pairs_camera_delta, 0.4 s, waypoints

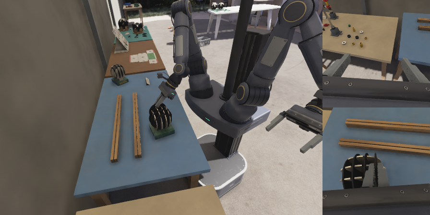R -22 -19 887, -57 77 29, -36 -55 75, 6. L 426 103 551, -76 65 2, -36 -44 82, 110. Base. Camera 694, -7 -79 -61

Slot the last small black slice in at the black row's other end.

R: position x=-1 y=-3 z=-3 grip=+7 | L: position x=+0 y=+0 z=+0 | base forward=+0 left=+0 turn_left=+0.0
